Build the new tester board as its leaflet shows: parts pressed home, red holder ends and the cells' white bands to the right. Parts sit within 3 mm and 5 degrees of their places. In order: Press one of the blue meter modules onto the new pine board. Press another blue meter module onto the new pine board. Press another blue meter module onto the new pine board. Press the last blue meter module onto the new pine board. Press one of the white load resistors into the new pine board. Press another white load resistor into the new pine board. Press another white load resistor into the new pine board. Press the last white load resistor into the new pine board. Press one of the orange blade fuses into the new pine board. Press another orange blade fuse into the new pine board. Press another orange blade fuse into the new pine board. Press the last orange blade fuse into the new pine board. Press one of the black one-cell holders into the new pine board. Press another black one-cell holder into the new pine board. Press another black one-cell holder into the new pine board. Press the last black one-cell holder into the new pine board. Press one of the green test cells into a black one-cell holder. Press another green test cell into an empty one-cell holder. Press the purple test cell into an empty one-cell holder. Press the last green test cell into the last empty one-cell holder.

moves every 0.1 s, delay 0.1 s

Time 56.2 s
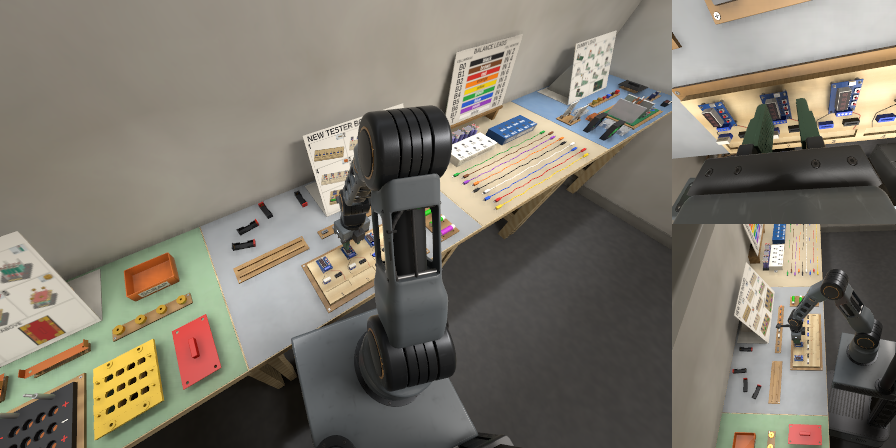C554 R512679364500600500585500553031e522556320 E481553

R497500549
R497504545
R497509538
R498513526
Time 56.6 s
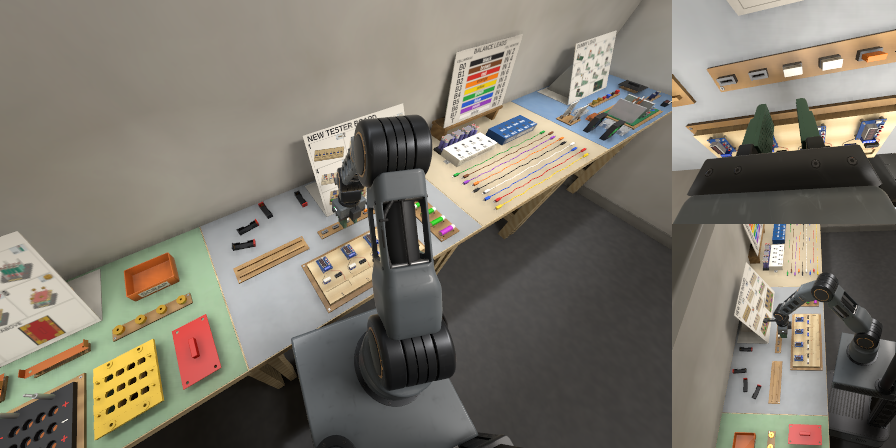C554 R511679385500600500585500553031e521565330 E481553

R499514514
R500511505
R500505501
hold
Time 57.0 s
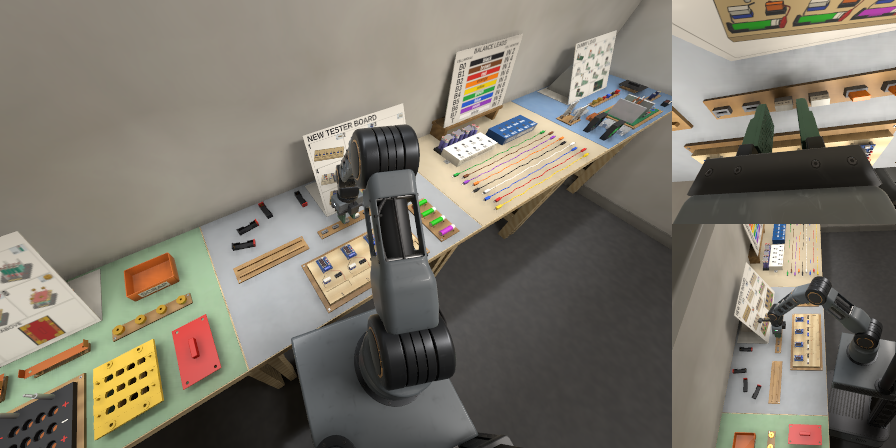C554 R510685393500600500585500553031e520572336 E481553

hold
hold
R499504500
R499509500
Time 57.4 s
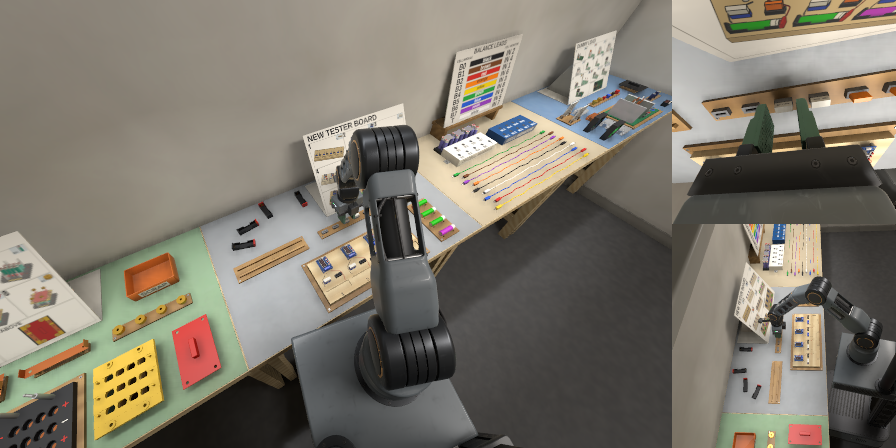C554 R510685393500600500585500553031e520572336 E481553

R500509500
R500507500
R500504500
R500503500
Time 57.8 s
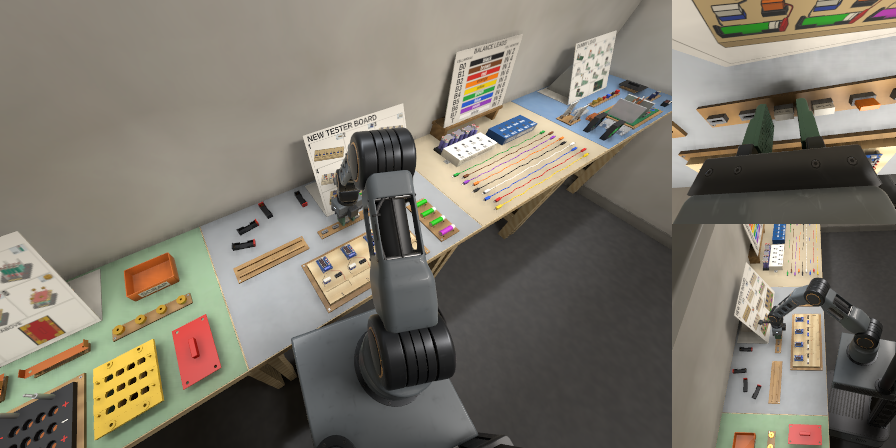C554 R510689393500600500585500553031e520574337 E481553

hold
R500500500500500500469
hold
hold
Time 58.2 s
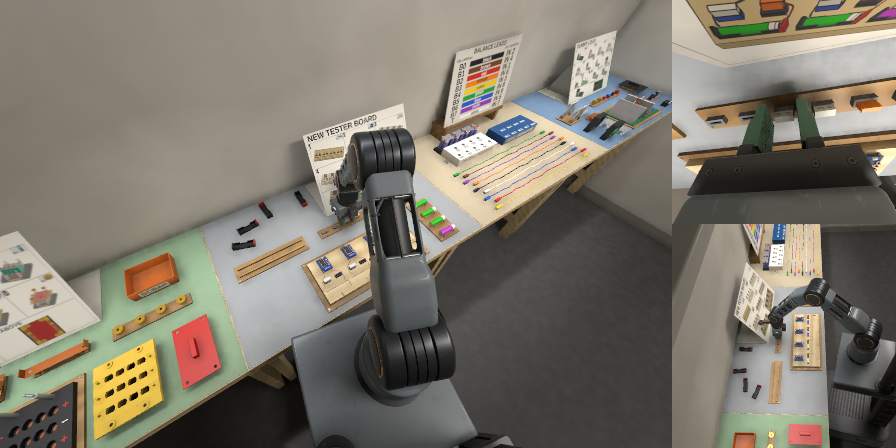C554 R510689393500600500585500553030e520575338 E481553

hold
hold
hold
R500495499
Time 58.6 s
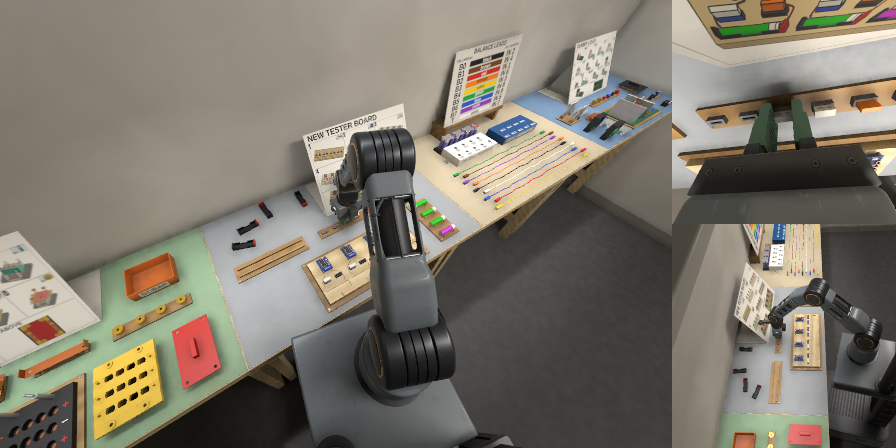C554 R510689393500600500585500553021e520575338 E481553

R500486499
R503477495
R508473487
R515478477
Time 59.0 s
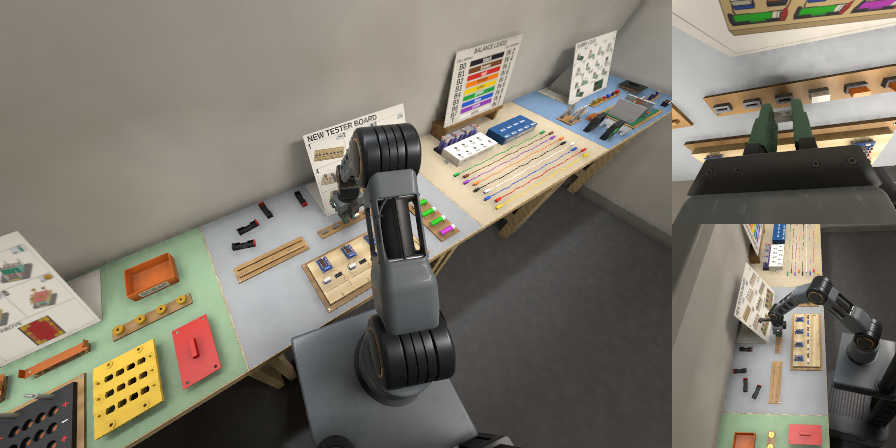C554 R511682391500600500585500553021e521571335 E481553

R521488468
R524496464
R524499462
R524500462
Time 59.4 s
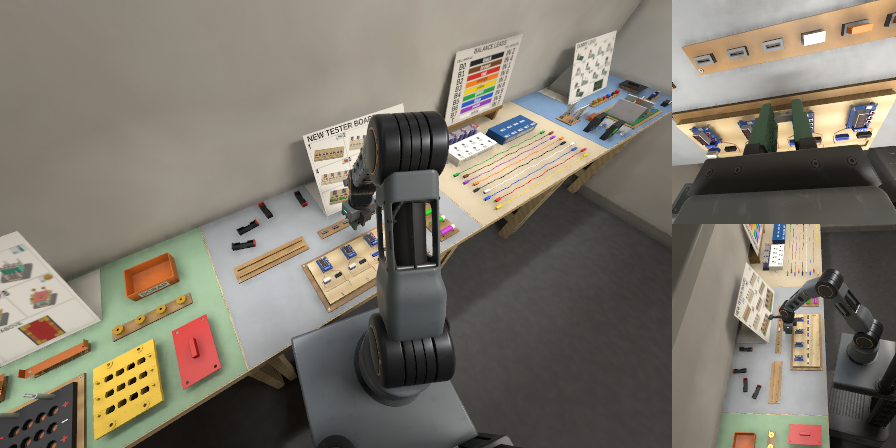C554 R520677377500600500585500553021e525561326 E481553

R524501462
R523503464
R521506468
R516509476
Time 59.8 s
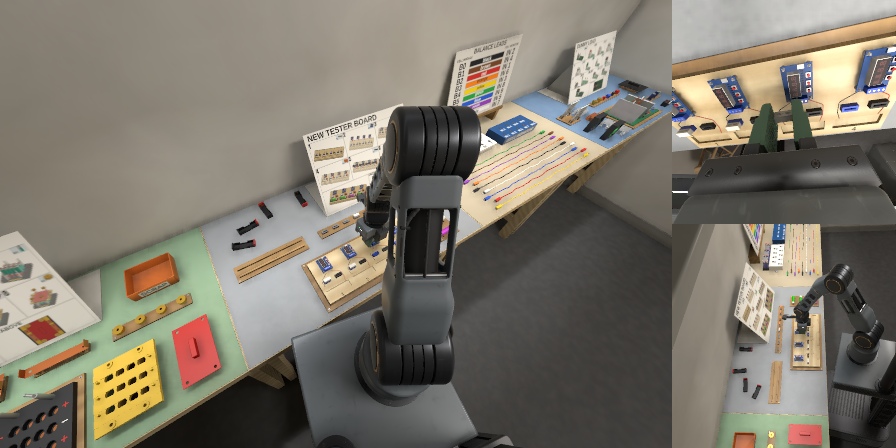C554 R530678361499600500585500553021e530555319 E481553

R509511486
R504509494
hold
R500501499
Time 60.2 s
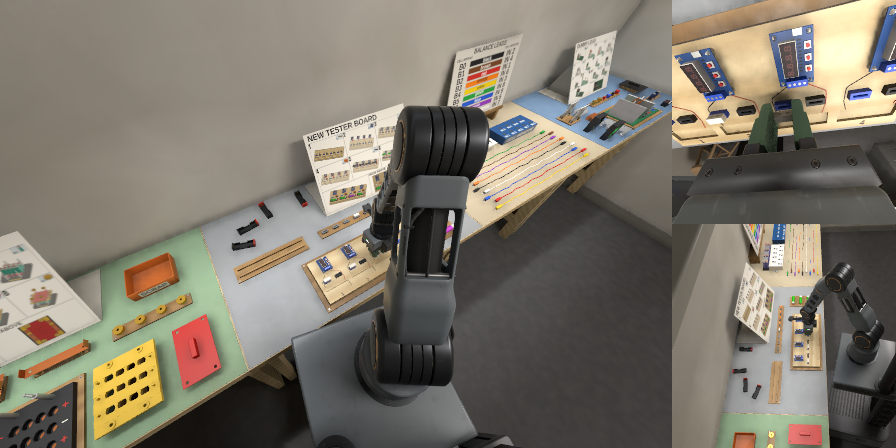C554 R534682356500600500585500553021e533555319 E481553

hold
hold
R500502500
R500504500
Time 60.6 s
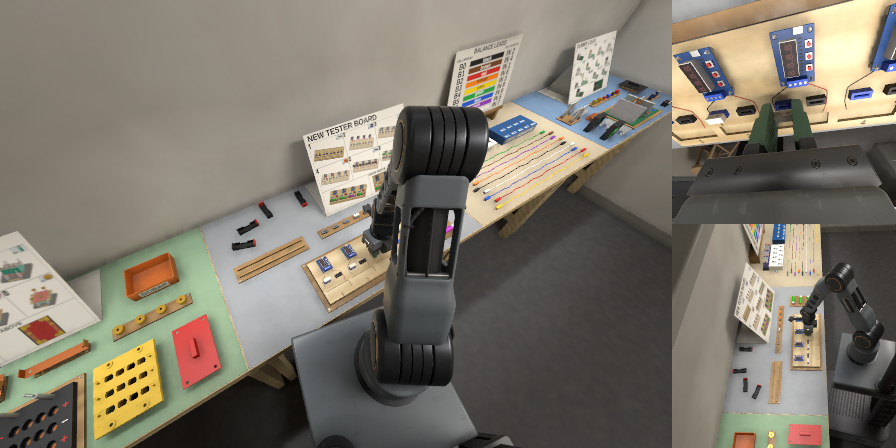C554 R533682356500600500585500553021e533555319 E481553

R500504500
R500504500
R500505500
R500506500
